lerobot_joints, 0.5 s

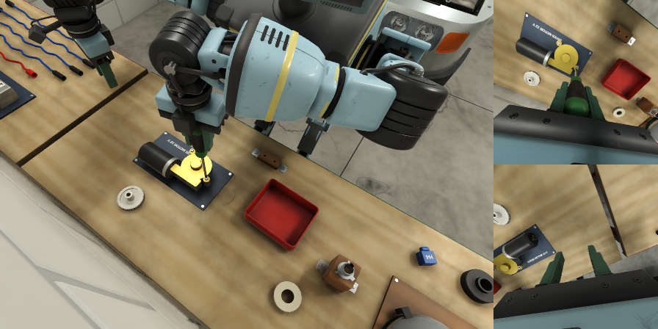R joints 153 58 -97 106 -70 104 -116, 471 -313 1025, 0 -1 -100, -26 -96 1, 46. L joints 151 12 -93 80 117 -96 85, 504 15 1053, 0 -1 -100, -27 96 -1, 29. Torso joints 322. Base. Camera 727 269 1494, -45 -28 -85, -57 82 3
{"right_j1.pos": 152.5, "right_j2.pos": 57.9, "right_j3.pos": -97.0, "right_j4.pos": 105.7, "right_j5.pos": -70.0, "right_j6.pos": 103.5, "right_j7.pos": -115.5, "right_grip.pos": 42, "left_j1.pos": 150.9, "left_j2.pos": 11.9, "left_j3.pos": -93.2, "left_j4.pos": 80.3, "left_j5.pos": 117.0, "left_j6.pos": -96.4, "left_j7.pos": 84.8, "left_grip.pos": 27, "t1.pos": 322.0, "forward.pos": 0.0, "left.pos": 0.0, "turn_left.pos": 0.0}

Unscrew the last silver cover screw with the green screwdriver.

{"right_j1.pos": 152.5, "right_j2.pos": 57.8, "right_j3.pos": -97.0, "right_j4.pos": 105.7, "right_j5.pos": -70.1, "right_j6.pos": 103.5, "right_j7.pos": -115.5, "right_grip.pos": 42, "left_j1.pos": 145.4, "left_j2.pos": 11.6, "left_j3.pos": -85.4, "left_j4.pos": 80.1, "left_j5.pos": 111.1, "left_j6.pos": -102.0, "left_j7.pos": 19.1, "left_grip.pos": 0, "t1.pos": 322.2, "forward.pos": -0.1, "left.pos": 0.0, "turn_left.pos": 0.0}
